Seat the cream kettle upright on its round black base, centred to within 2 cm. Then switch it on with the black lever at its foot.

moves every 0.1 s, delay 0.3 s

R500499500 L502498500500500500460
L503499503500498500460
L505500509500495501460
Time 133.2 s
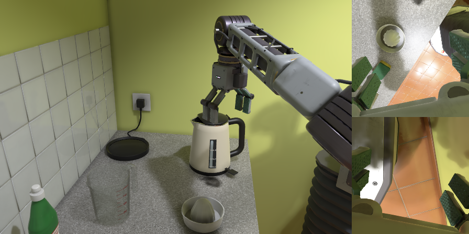C523 R722810514497599511567494574112e755664473 L538579448501600500581499558112e569546356

L507501517500491501468
L510502525501487501500
R501500500 L513503531501485501500
L514503533501483501500
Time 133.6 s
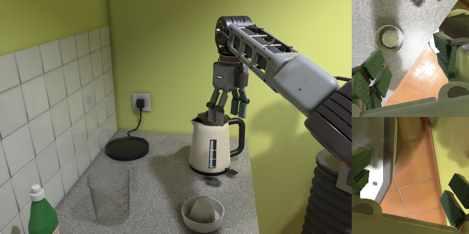C523 R722810514497599511567494574112e755664472 L539580451500600500578500562068e569545357

L514503534501482501500
L514503534501482501500
L513503534501482501500e495481527
L514503534502482501500e491486528
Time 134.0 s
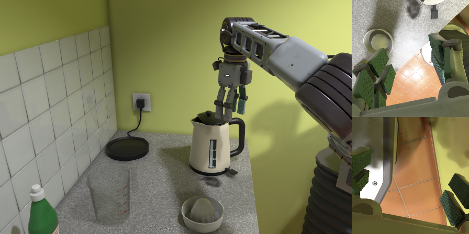C523 R722810514497599511567494574112e755664473 L543582464499600500561501579066e567536366

L513503533502482501500e489490527
L513503533502482501500e487493529
L514504533502482501500e486496530
L514503534501482501500e487496532
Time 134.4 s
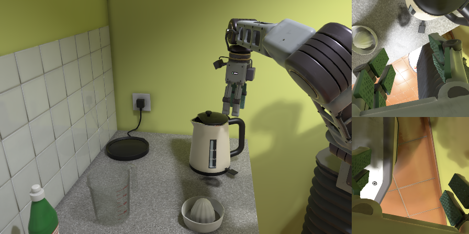C523 R722810514497599511567494574112e755664473 L549584479497600500537502593066e565527379

L513503534501482501500e488497534
L513503534502482501500e489498534
L513503532502483501500e489500532
L512503529501483501500e489502532
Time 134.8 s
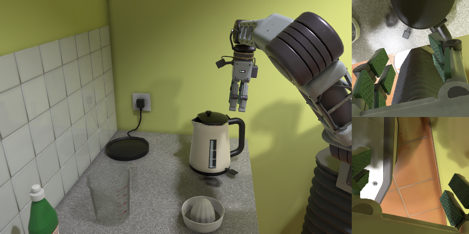C523 R722810514497599511567494574112e755664473 L554586494495600499511502599066e560523393

L510502524501486501500e491503526
L507501517501491501500e495502518
L504499508501495501500e497501509
L502499502501498500500e498501503
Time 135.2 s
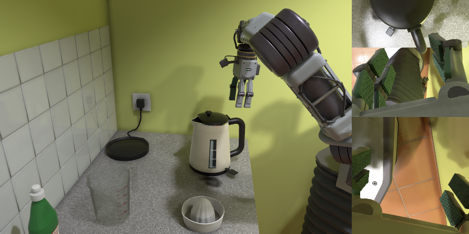C523 R722810514497599511567494574112e755664473 L559588507494600498485501599066e556523407

hold
hold
hold
hold
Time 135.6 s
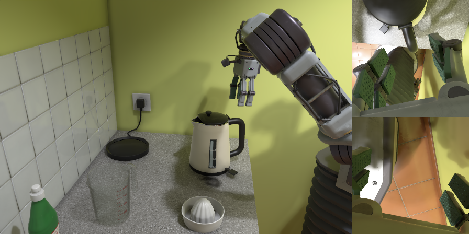C523 R722810514497599511567494574112e755664473 L560588511493600498478500598066e554523413

L501498499
L501497498
L501497498
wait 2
L500507499500500500490e493508502
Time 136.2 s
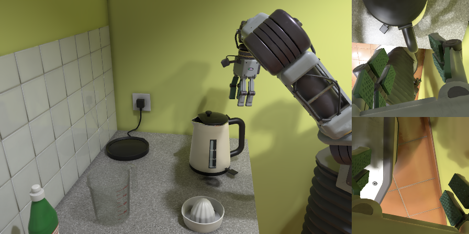C523 R722810514497599511567494574112e755664473 L560588511493600498479500598066e554523412

L499517499e486515503
L497531500e486515504
L496538500e489511505
L496539499
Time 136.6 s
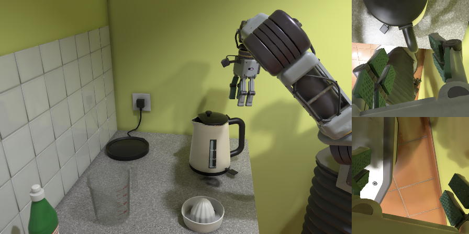C523 R722810514497599511567494574112e755664472 L560589511493600498479500598065e553524412

L496533499
L496524498
L496516498
L499508498
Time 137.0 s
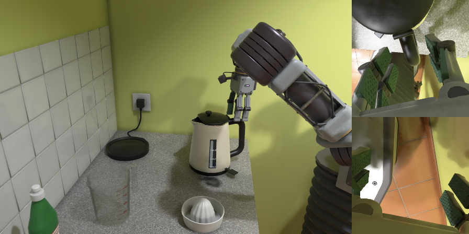C523 R722810514497599511567494574112e755664473 L558605511493600498479500598056e548530414

hold
hold
L501498500500500500460
L501498500500500500460
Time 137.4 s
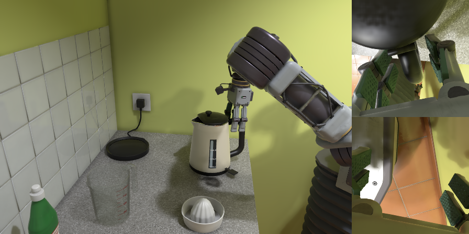C523 R722810514497599511567494574112e755664472 L556613510493600498479500598056e546532415

L501498499500500500460
L501498499500500500460
L501499499500500500477
hold
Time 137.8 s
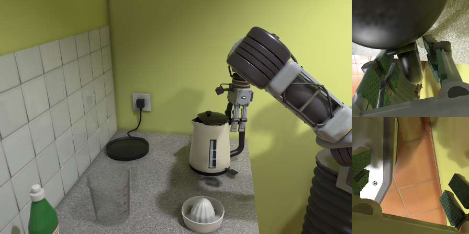C523 R722810514497599511567494574112e755664472 L556613511493600498479500598041e546532415

hold
hold
L500491499
L500483499
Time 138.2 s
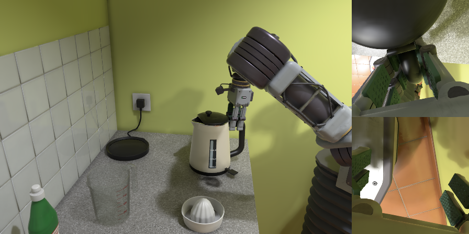C523 R722810514497599511567494574112e755664472 L556613511493600498479500598022e546532415

L499469500501500501500
L495459501500502503500
L482456503500506502500
L468465506500510502500
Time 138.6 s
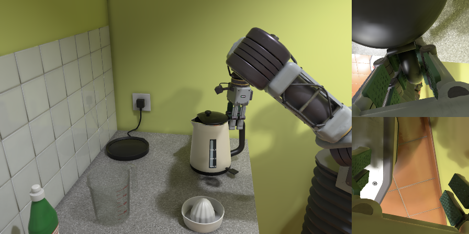C523 R722810514497599511567494574112e755664472 L556611510495600498479501598023e546532414

L454479508500513503500
L448490508500514504500
L448494507500514503500
L450493506501514502500
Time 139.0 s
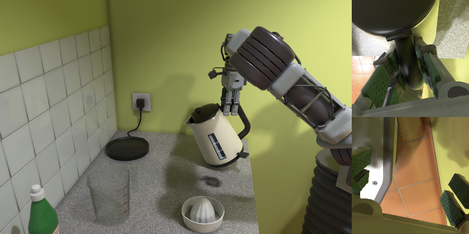C523 R722810514497599511567494574112e755664472 L548597512496600499487500599023e547532412

L451492506501514502500
L451491507500514502500
L451491508500513502500
L451492509501513502500
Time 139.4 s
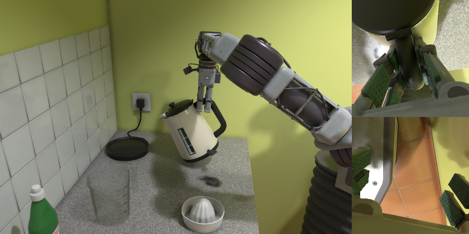C523 R722810514497599511567494574112e755664472 L525597515495600501509500600022e543536415

L450492508501514503500
L451492508500514503500
L456491507501513502500
L460491507501511502500
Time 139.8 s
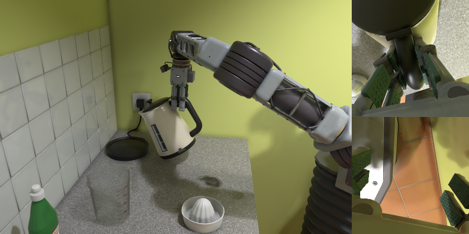C523 R722810514497599511567494574112e755664472 L502596518496600502530500595022e540540423

L460497507501510504500
L463503507501510504500
L472506505501507504500e498520521
L485507502501503503500e497516508
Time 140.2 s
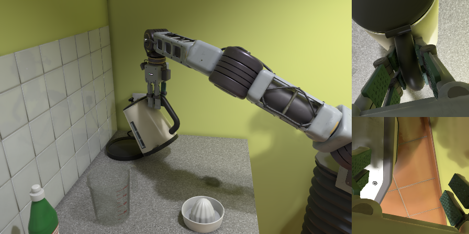C523 R722810514497599511567494574112e755664472 L482595521497600503549499587023e539545436

L496506500501501503500e498506500
Le499501498
hold
L500500500
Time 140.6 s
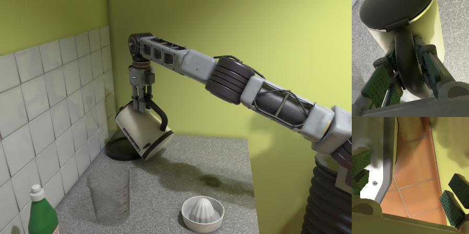C523 R722810514497599511567494574112e755664472 L470599523497600503558499581023e538553446

hold
hold
hold
L505498496502500504500
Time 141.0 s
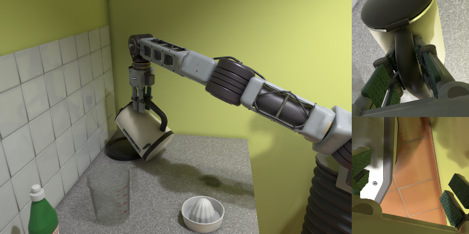C523 R722810514497599511567494574112e755664472 L469599523496600504559499581022e538554446

L510497493503500506500
L514496489504501507500
L516496488505501508500e498489460
L518496487505501507500e499492462
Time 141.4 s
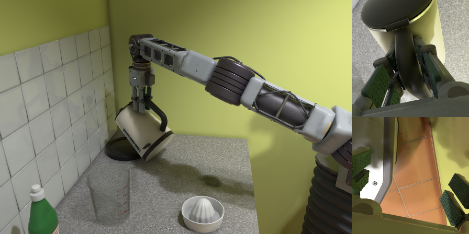C523 R722810514497599511567494574112e755664472 L470599523494600505559499581022e537553443

L519499487505501508500e500495462
L520500486505501509500e500500461
L521501485505501509500
L522502484506501510500
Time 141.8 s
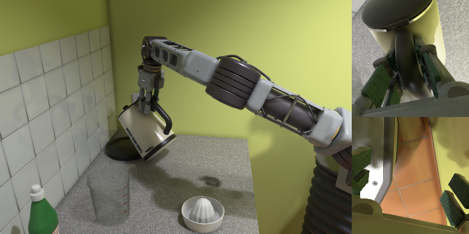C523 R722810514497599511567494574112e755664472 L476599519483598513559499581023e536548424

L523504483506502511500
L524506481507502512500
L525508481507501512500
L524510481507501511500
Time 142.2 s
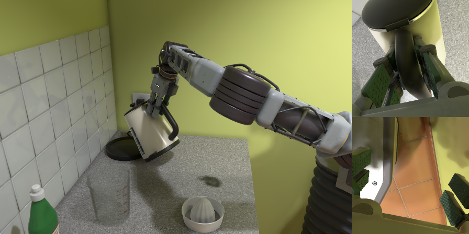C523 R722810514497599511567494574112e755664472 L485600513468592524560500580023e536551404

L523511482507501511500
L520511483507501511500
L518511486506501509500
L516511487505501509500
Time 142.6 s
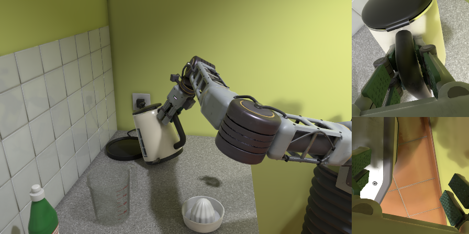C523 R722810514497599511567494574112e755664472 L495604505452580536562502579023e537564385

L515512488505501509500
L514512488506500508500
L511510490505500506500e515545490
L508507492503500505500
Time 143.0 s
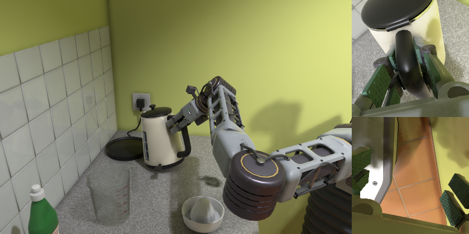C523 R722810514497599511567494574112e755664472 L503610499441566545563503578022e540587374

L506505494502500504500
L504503495501500503500
L502500497
L501499498500499500500
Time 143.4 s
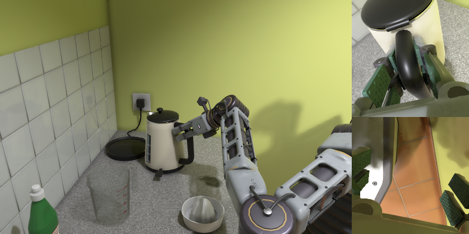C523 R722810514497599511567494574112e755664472 L508615495434555551563503577022e547608369

hold
hold
L501499498500499500514
L502498497
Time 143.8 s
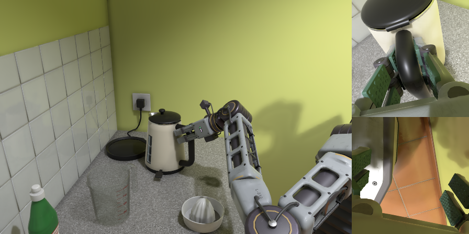C523 R722810514497599511567494574112e755664472 L509616495433553553564503577022e549612367

L503498497
L503498498
L501498500502500502500
L500498501504500505500
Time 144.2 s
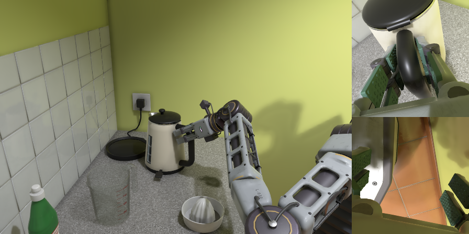C523 R722810514497599511567494574112e755664472 L509616494433553552563504577036e550612367

L500498501508500508500
L500498501510501511500
L499497501512501513500
L499497501512501514500
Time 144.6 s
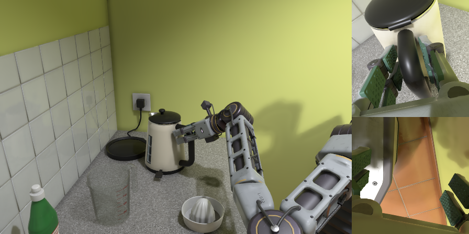C523 R722810514497599511567494574112e755664472 L509615494431549554563503578037e551615366

L499497502512501513500e523524495
L500497502511501512500
L500498501508500509500
L501498500505500506500
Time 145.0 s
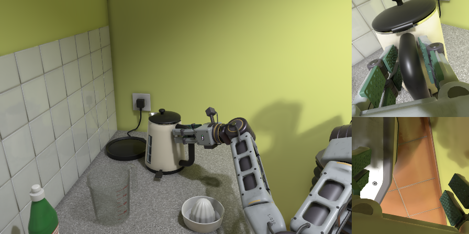C523 R722810514497599511567494574112e755664472 L508615495425526561563502577037e561626363

L501498500503500503500
hold
hold
L501498500500501500463
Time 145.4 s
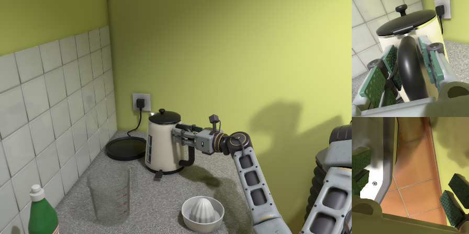C523 R722810514497599511567494574112e755664473 L508614496423508564564500577037e568634363

hold
L502498499500500500500
hold
L501497499
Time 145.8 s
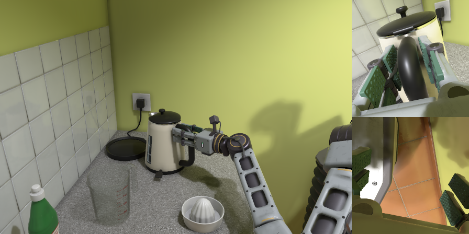C523 R722810514497599511567494574112e755664473 L507615496423507564564500577033e569635363

L501491499
L500483500
L500472501e486489503
L502465501e485487504
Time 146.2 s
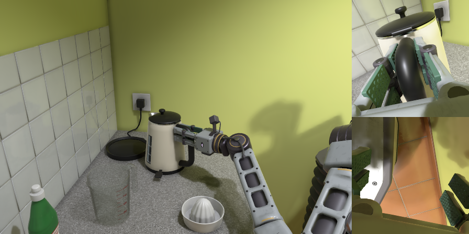C523 R722810514497599511567494574112e755664473 L508614496424507564564500576023e569635363

L503464500e490493504
L502471500e495500504
L501483500e499502502
Le501503501
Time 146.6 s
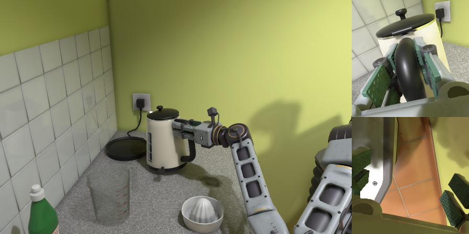C523 R722810514497599511567494574112e755664473 L507608496424512564564500577023e562629364

hold
hold
hold
hold
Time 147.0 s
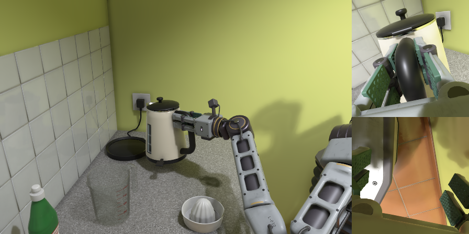C523 R722810514497599511567494574112e755664473 L507602496424510564564500577023e560627365

L497493502
L491492506503501503500
L482491510503503503500
L476491514502504503500e487489506
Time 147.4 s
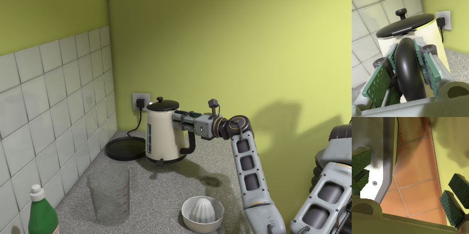C523 R722810514497599511567494574112e755664472 L507602496424510564564500577023e560627365

L469490518502505504500e481482509
L465491521502505504500e479480512
L464494521502505503500e479479513
L465493520502505503500e481479513
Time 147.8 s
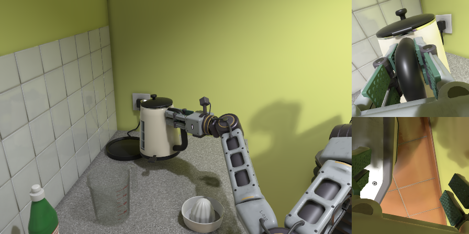C523 R722810514497599511567494574112e755664473 L499600501426509567567499574023e555623367

L471495516502504502500e484478511
L477494512501503502500e487481510
L482494510501503503500e491492510
L481494509502503503500e494506513
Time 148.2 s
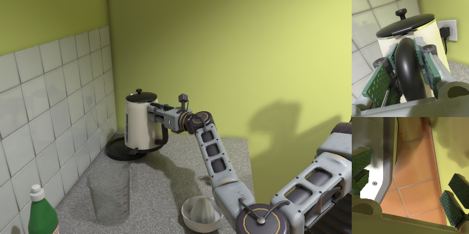C523 R722810514497599511567494574112e755664472 L482600511432506573573500568023e546613372

L480495510e496520518
L479496512502502502500e496526522
L483495511503503502500e497523520
L489493508503503503500e499518514
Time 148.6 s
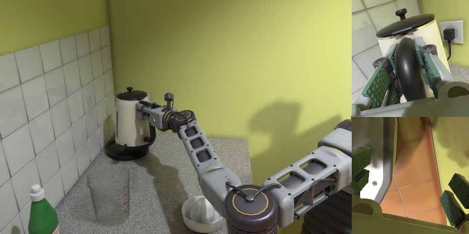C523 R722810514497599511567494574112e755664473 L472600516436506577577500564023e541606377

L496492504e500513510
L500492501e501511506
Le502511504
L502493500504500503500
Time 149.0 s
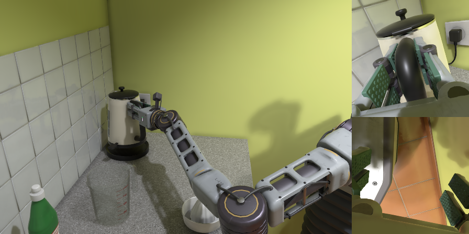C523 R722810514497599511567494574112e755664472 L463601521439506579579501561023e539611384

hold
L502494500504500503500
hold
hold
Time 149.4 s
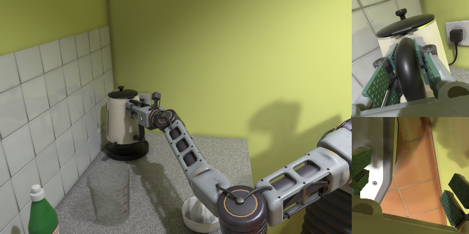C523 R722810514497599511567494574112e755664473 L463600521439505579579501561023e539612384

hold
hold
hold
L503492501
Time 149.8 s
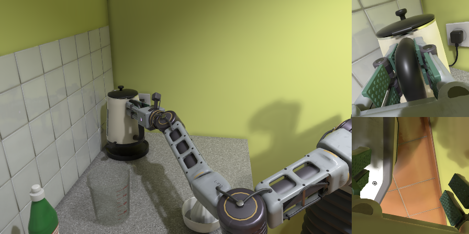C523 R722810514497599511567494574112e755664473 L463601521439504579579501561023e539614385

L504492501504500503500
hold
hold
hold
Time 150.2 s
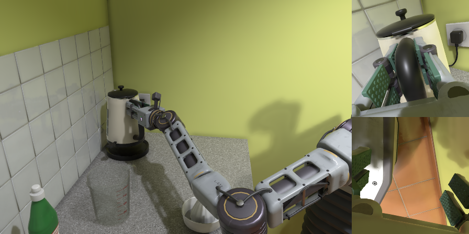C523 R722810514497599511567494574112e755664473 L463600521439504579579501561023e539614385

hold
L502499499
L502506499502500502500
L502512499
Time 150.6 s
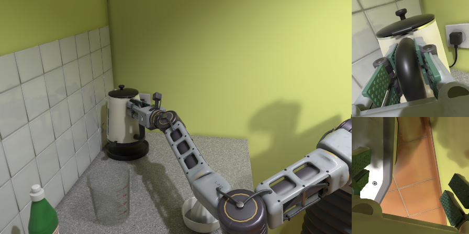C523 R722810514497599511567494574112e755664473 L463600521439503579579500561023e540615385

L502512499502500501500
L503509499
L503506499
L503503500
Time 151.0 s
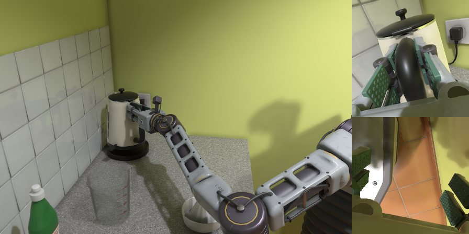C523 R722810514497599511567494574112e755664473 L463605521438503579579501562023e541617385

L502502500
L502500500
hold
hold
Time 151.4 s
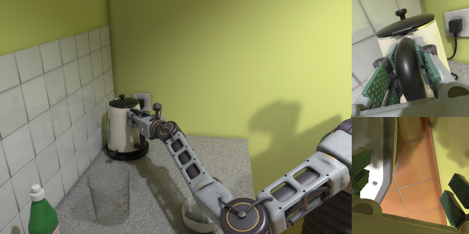C523 R722810514497599511567494574112e755664473 L464610521439504579579500562023e542621385

L501498500498501499530
L501497500
L502496500
L502500500
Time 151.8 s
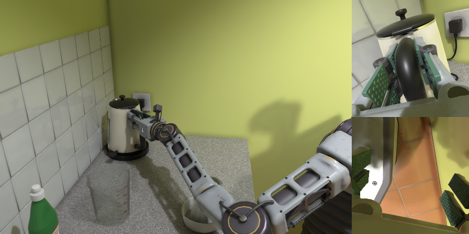C523 R722810514497599511567494574112e755664473 L464611521438502579579500562023e543624386

L501499498
L503499496e500496496
L508499491499500499500
L513498486498499498500
